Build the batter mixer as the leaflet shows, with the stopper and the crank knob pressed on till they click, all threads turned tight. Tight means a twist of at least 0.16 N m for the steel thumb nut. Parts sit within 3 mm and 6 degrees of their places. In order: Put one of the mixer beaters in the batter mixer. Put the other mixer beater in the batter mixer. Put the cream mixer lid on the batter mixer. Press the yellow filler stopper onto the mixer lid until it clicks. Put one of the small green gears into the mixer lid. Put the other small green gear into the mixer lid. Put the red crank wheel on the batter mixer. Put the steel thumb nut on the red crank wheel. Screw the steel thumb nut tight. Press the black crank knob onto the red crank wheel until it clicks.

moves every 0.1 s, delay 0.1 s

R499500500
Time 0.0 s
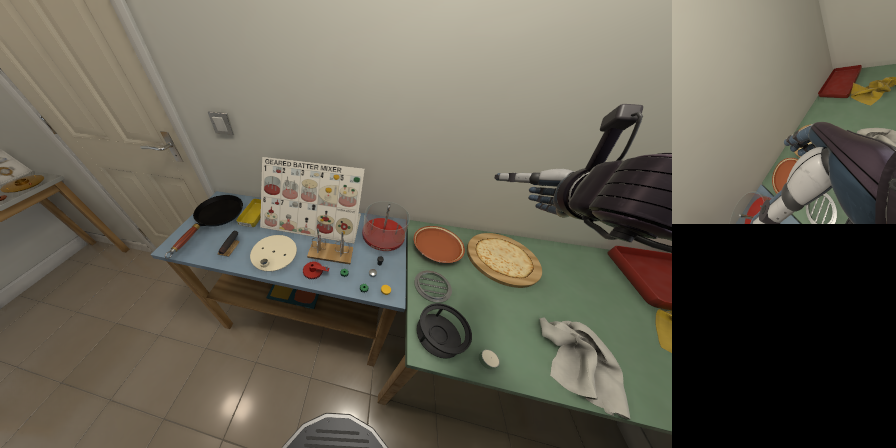C544 R580558330468544584593531519081t513490603i518589604m503590605r489590602l476588586e611533236 E502544

Rm500499500
Ri498500500m500484499r500491501l500498501
R498499500i496500500m500463488r500464495l502480506
Ri496500500m501453468r502447473l505455497
Ri497500500m502466463r502458456l506449473
Rr502481463l503469461
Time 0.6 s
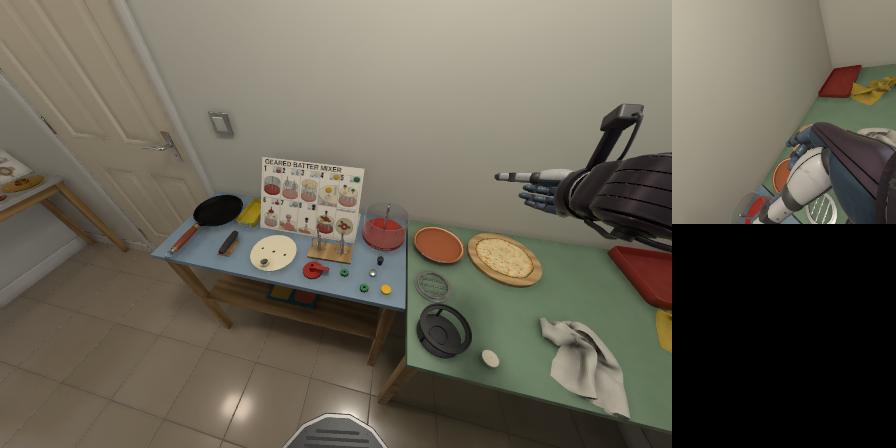C544 R580558330468544584593531519063t513490603i514589604m504540576r491536576l481542582e611533236 E502544

Rl501491471
Rm500499495l500500487
Rm500500496r500501496l501500495
hold
R498503499499500502500r500500498
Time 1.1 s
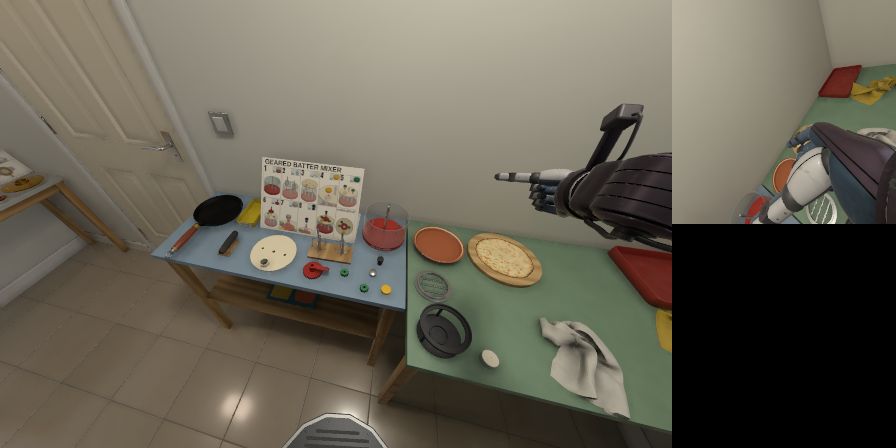C544 R580558330468544584593531519061t513489603i513589604m505537563r491534556l482532550e611533236 E502544

R497507498497499505500
R495512496495499508500e502505496
R493516494493498511500e502505495
R489519492492497515500e502507494
R486522491491497520500e504511492
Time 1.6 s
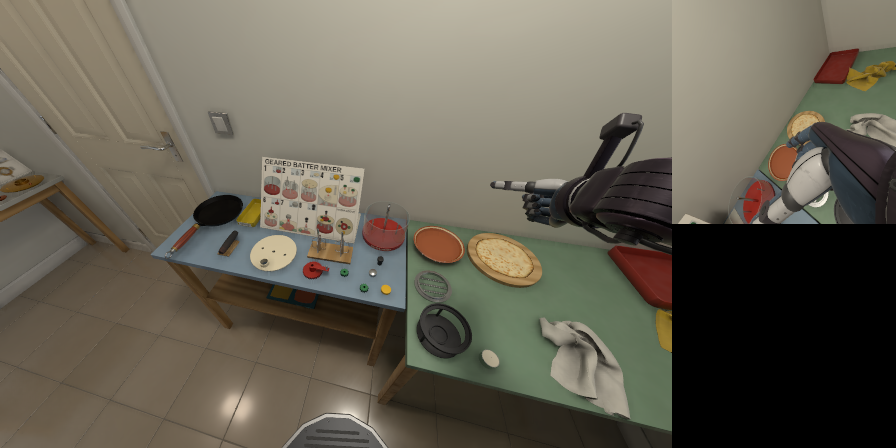C544 R578563328461546580588544518061t513489603i513589604m505537563r492533556l482532550e612535235 E502544

R482523490490497524500e504513493
R478522489489497527500e504514494
R473519488489497531500e504516494
R469515488489497535500e504518494
R466509489490498539500e504521494
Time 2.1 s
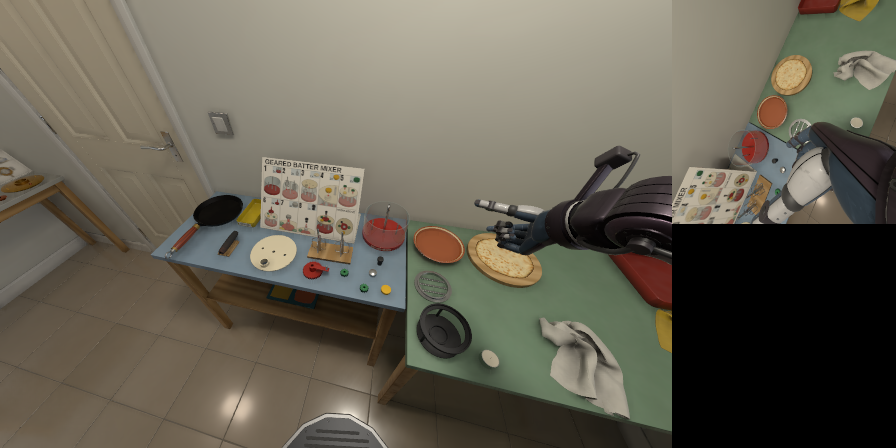C544 R565574322435532569552585510061t513489603i513589604m505537563r492533556l482532550e614542231 E502544

R464502492490499542500e503522498
R464494495490500545500
R467488499490502548500
R472482504490505549500
R479480510488508549500
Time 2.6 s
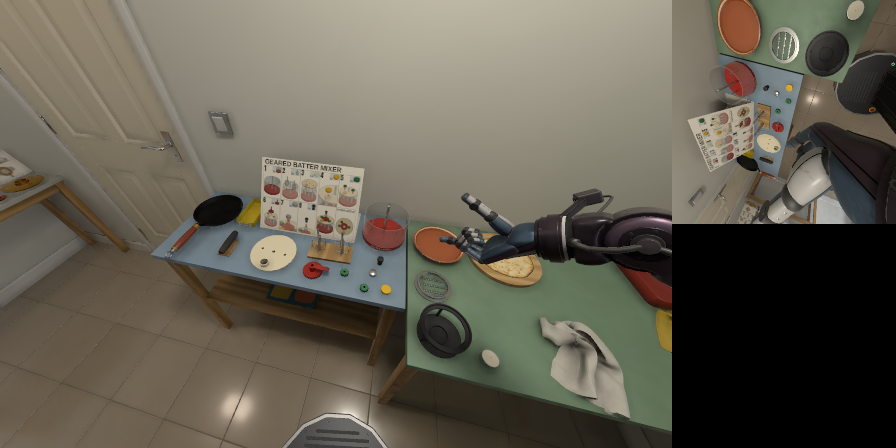C544 R550571319428492569485599496061t513489603i513589604m505537563r492533556l482532550e615550230 E502544

R485480516486510548500
R491483521484512547500
R496489525481514545500e498522515
R500497528478515542500e498508517
R502507530475516538500e498507517
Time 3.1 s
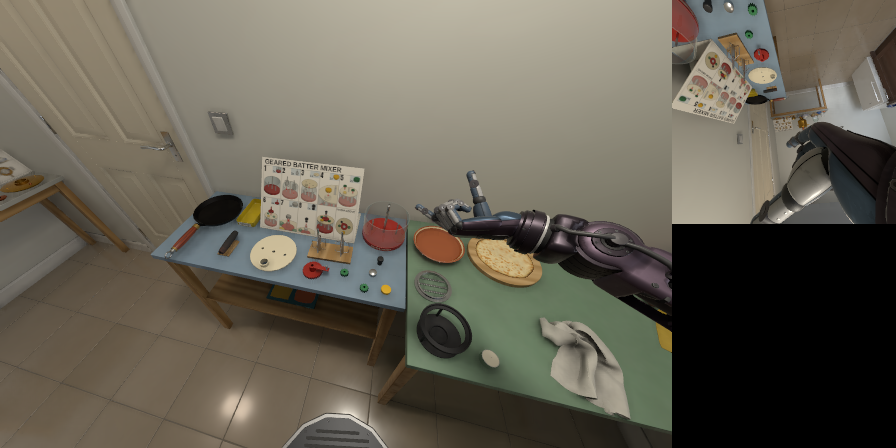C544 R547562329463467587417554485061t513489603i513589604m505537563r492533556l482532550e614563235 E502544

R501518529471515533500e496510520
R499528527469514529500
R496535522467513525500
R492542516465511520500e495504520
R489544509464509515500
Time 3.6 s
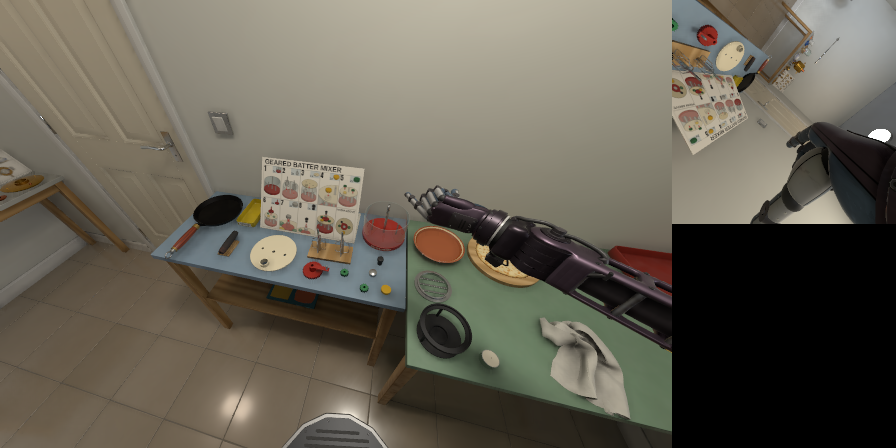C544 R548577343498511599400496498061t513489603i513589604m505537563r492533556l482532550e612567247 E502544

R485549502463507512500
R483547495464506510500
R483543489466504507500
R484538485469502504500
R486534482471501502500
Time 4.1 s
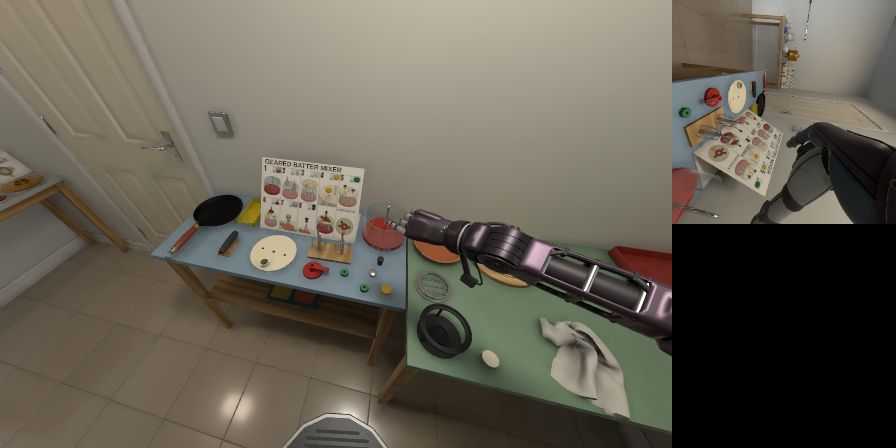C544 R541602340500565576402484514061t513489603i513589604m505537563r492533556l482532550e609566257 E502544

R487528480474501501500e495494513
R489523480477500500500e496493511
R491518482480499499500e496491511
R493514484484499499500e497493508
R494510487487500500500e498497505
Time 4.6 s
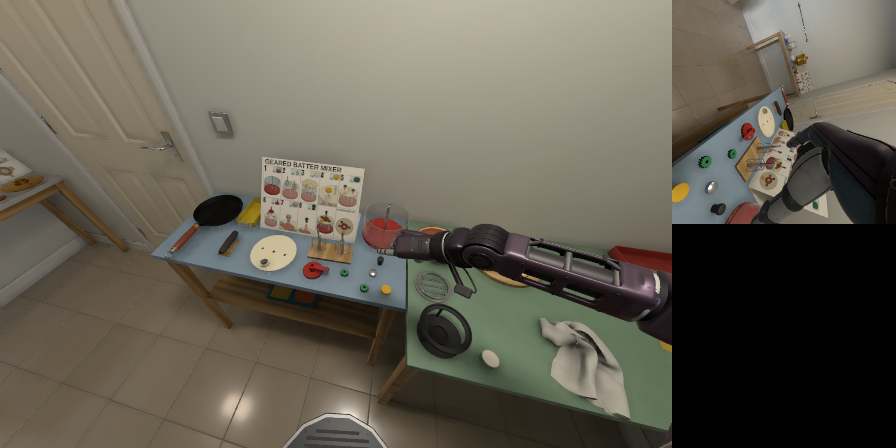C544 R537614330500588547402490519061t513489603i513589604m505537563r492533556l482532550e607563263 E502544

R496507490491500500500e498497504
R497504494495500500500e499499502
hold
hold
hold
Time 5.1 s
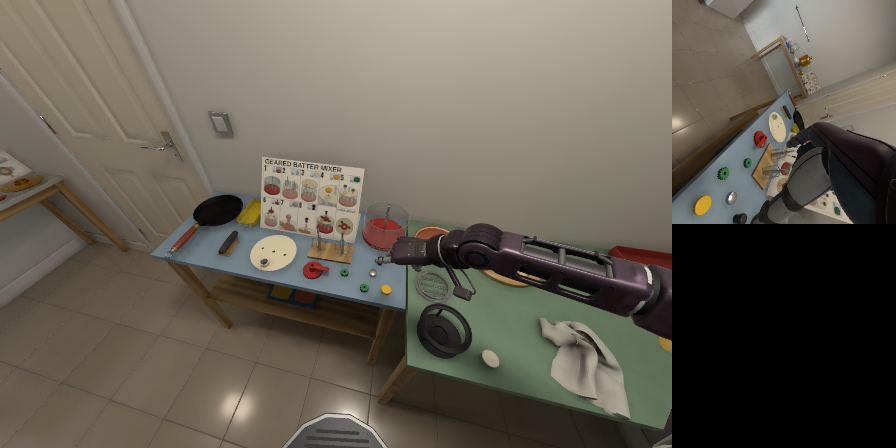C544 R536616327500592539402491520061t513489603i513589604m505537563r492533556l482532550e606563264 E502544

hold
hold
R498499499
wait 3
B503502500
B511507500
B522513500
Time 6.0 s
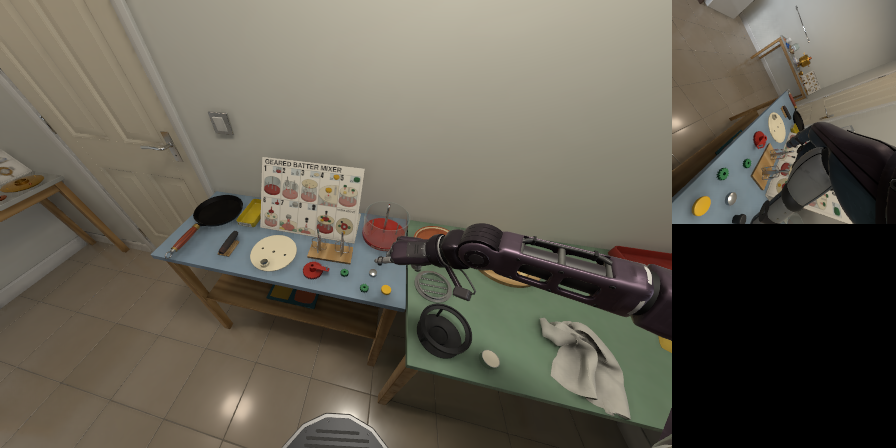C544 R536616327500592539402491520061t513489603i513589604m505537563r492533556l482532550e606563264 E502544

B532520500
B540525500
B547530500
B552532501
B554533501
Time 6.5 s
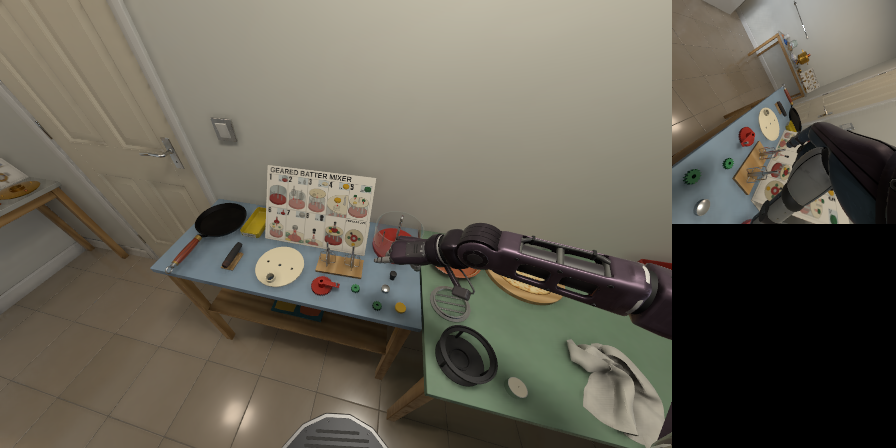C544 R535616327500592539402491520061t513489603i513589604m505537563r492533556l482532550e606563265 E502544

B554534500
B551533500
B547529500
B540524500
B531519500
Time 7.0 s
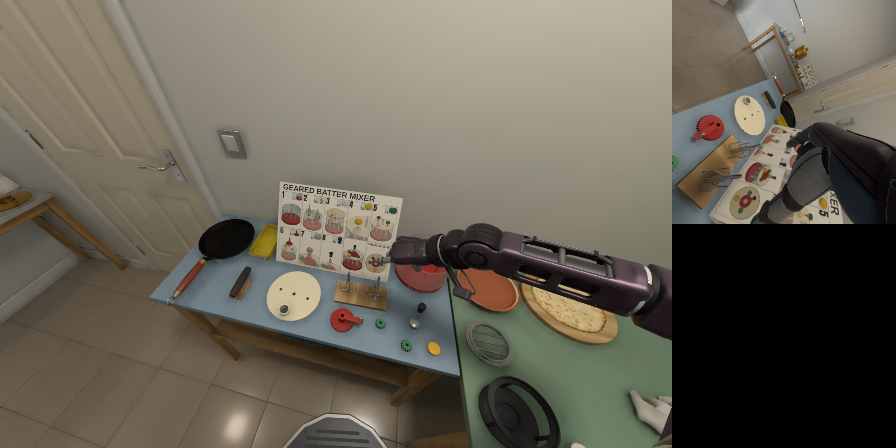C545 R536616327500592539402492520061t513489603i513589604m505537563r492533556l482532550e606563265 E502544

B521513500
B510507500
hold
hold
hold
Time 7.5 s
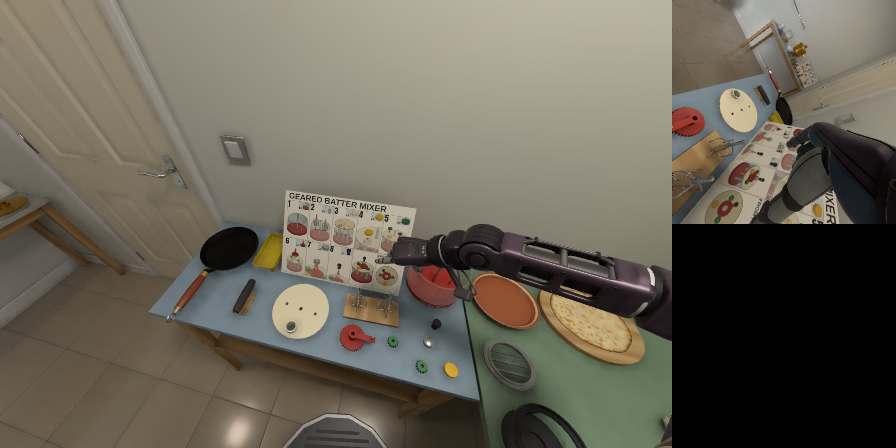C545 R536616327500592539402491520061t513489603i513589604m505537563r492533556l482532550e607563263 E502544

hold
hold
hold
hold
hold
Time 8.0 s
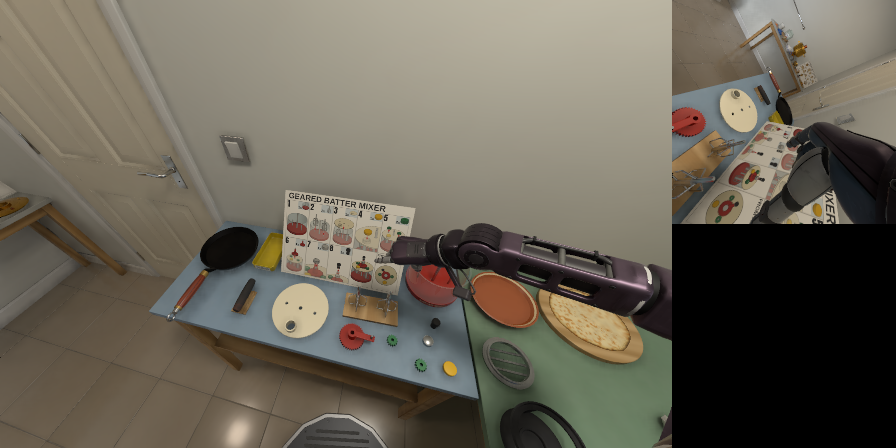C545 R536616327500592539402491520061t513489603i513589604m505537563r492533556l482532550e606563264 E502544

E488500
E462500
E433500
E417500
E422500
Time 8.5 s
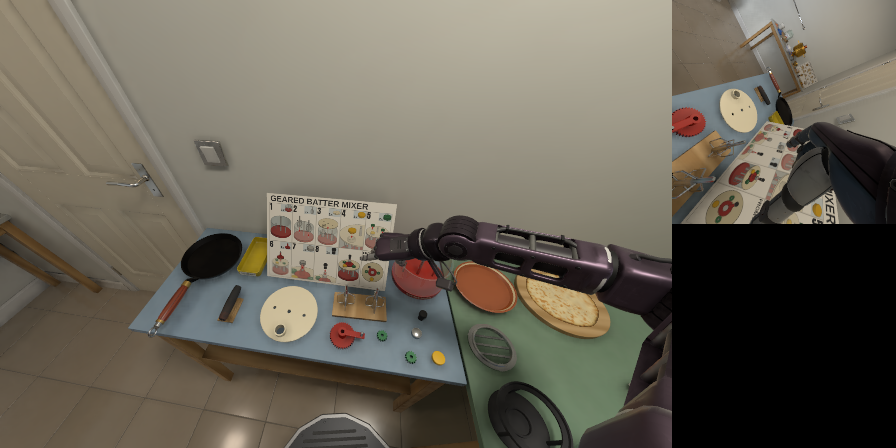C544 R522616331495592539401491507061t513489603i513589604m505537563r492533556l482532550e601563277 E495544

E448500
hold
hold
hold
hold
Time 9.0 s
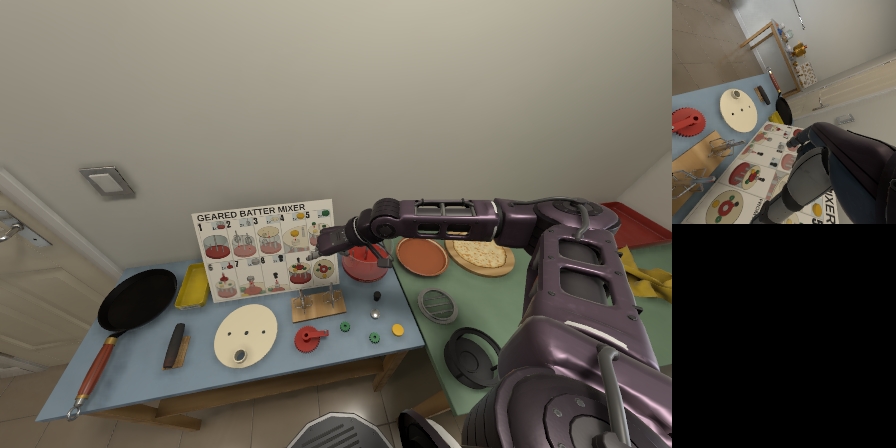C545 R493616334485592536402491480061t513489603i513589604m505537563r492533556l482532550e582563304 E479544

hold
hold
R499509499
R499520498t500505501i500495501
R499533497t500510499i500489497
R498540497t500512495i500486491
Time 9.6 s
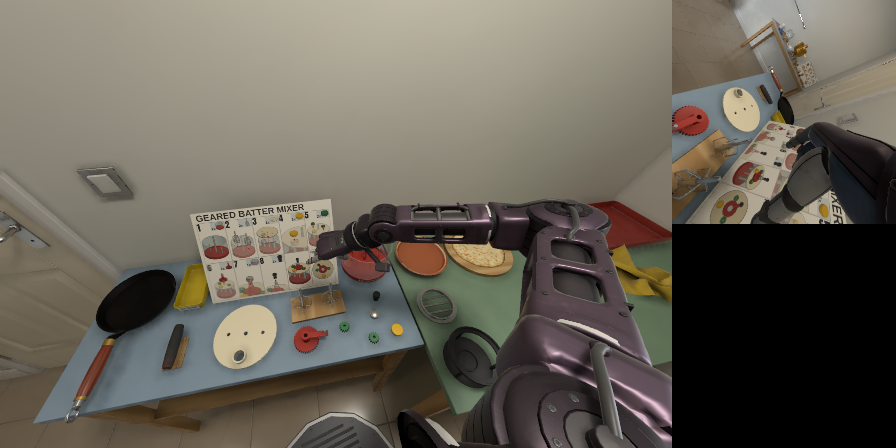C545 R492621334484592536402491480056t513492604i513585605m505537563r492533556l482532550e582564304 E479544

R498540498t500513489i500487487
R499535498t500511488i500490490
R500525498t501511491i501490495
R499516498t501510496i501490499
R499507499t501510499i501489500
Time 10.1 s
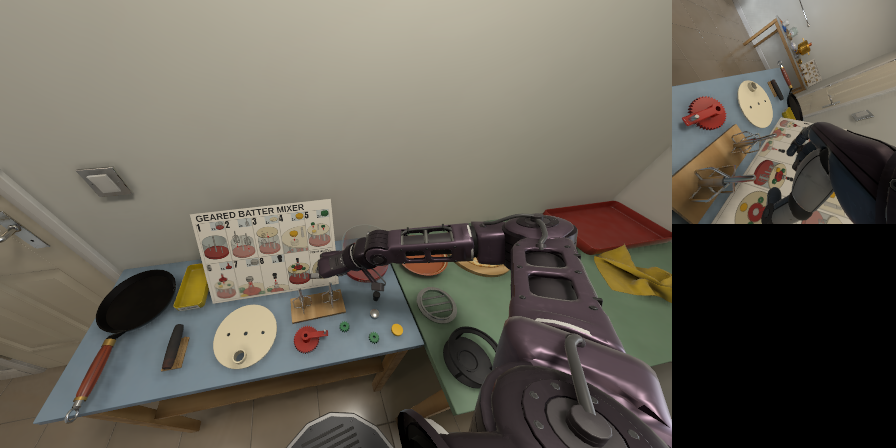C545 R492638333484592536402491480026t514512591i513564591m505537563r492533556l482532550e579572305 E479544

Rt500506500i500498500
Rt500510497i501492496m500500498r500501498l500501499
Rt500504500i500497500m501500500r500501500l500501500
Rt500502499i501492498m500500499r500500499
Rt501510496i503485494m500500498r500500498l500500498
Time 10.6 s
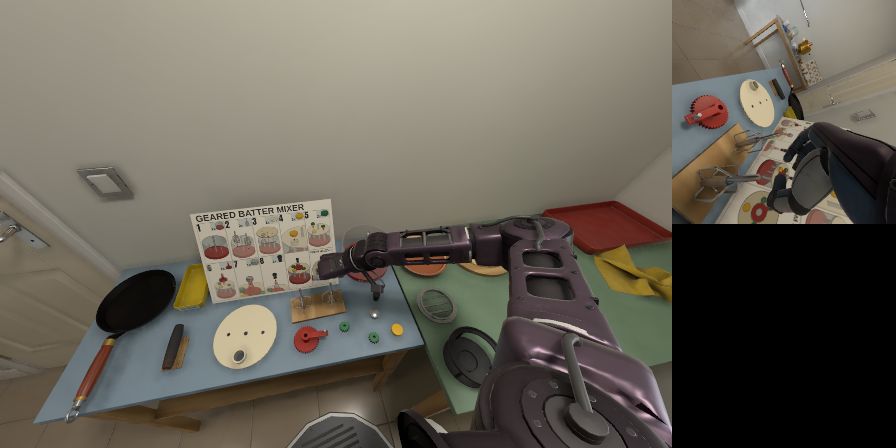C545 R492639333484592536402491480009t514524590i515554590m506537562r492534555l482533550e578573305 E479544

Rt501500500i500500501m500500501r500500501l500499500
Ri498507503
Rm500500502l500500501
R500506500
R501518501500500499500
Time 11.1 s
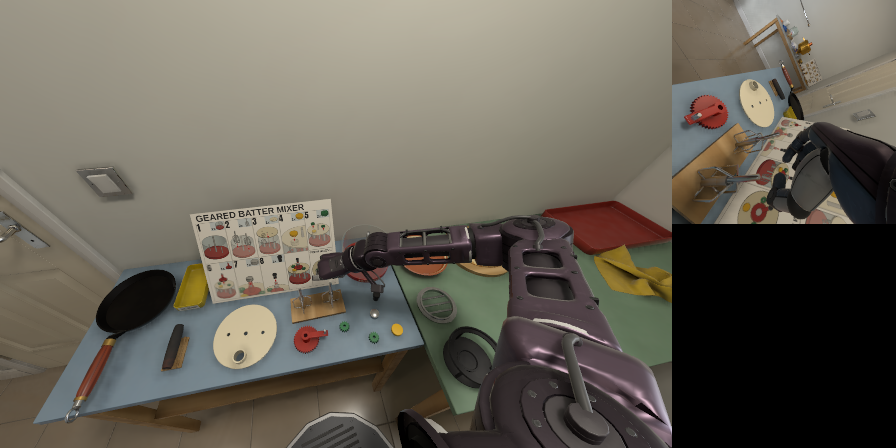C545 R492639333484592536402491480009t515524590i515554591m505537563r492534556l482533550e578573305 E479544

R502526501t500504501i500495501
R501527500i500495500
R500519499i501495500
R499510498501500500500t500502500i501495500
Ri501495500
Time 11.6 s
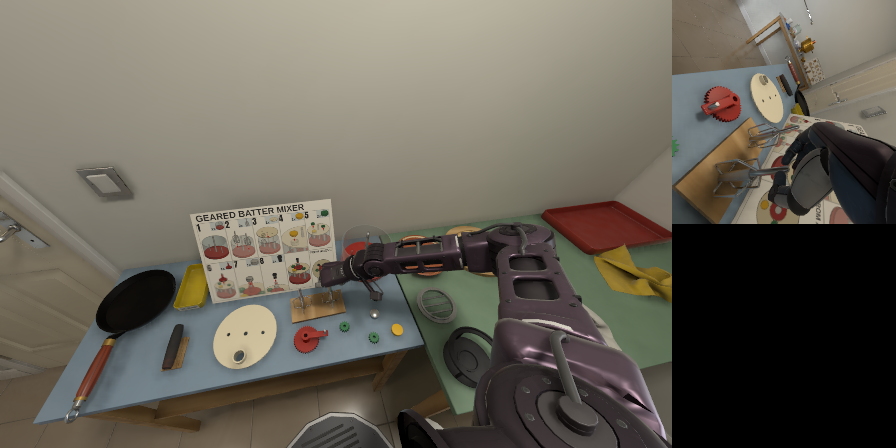C545 R493650334485592536402492480002t515528591i516549592m505537563r492534556l482533550e576578305 E479544

Rt499497500i500495500
Rt500499499
Rt500503498i500498498m500500499r500500499
Rm500500497r500500497l501500498
Rt500503499
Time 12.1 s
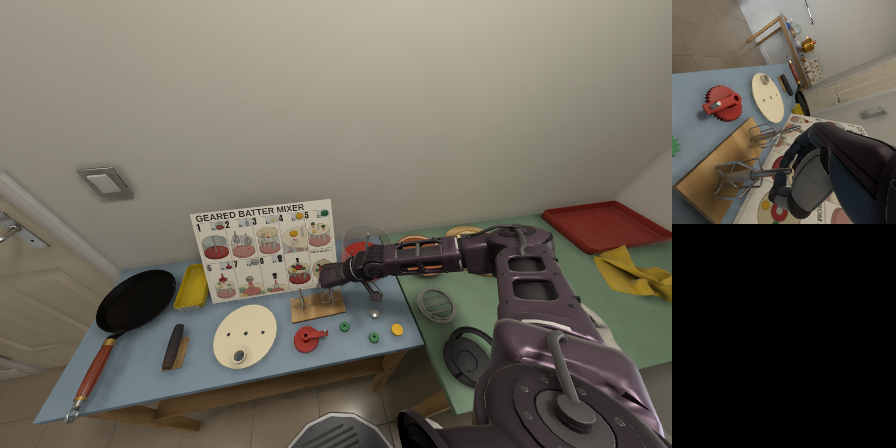C545 R493650334485592536402492480000t515528590i516545591m505537561r492534555l482533549e576578305 E479544

Rt500503500i500497499m500500497
R500498499m500500497r500500498l500500498
R500489499r500500498
R499480499m500500498
R499473499t501504498i501496498r500501498l500501499e506483501
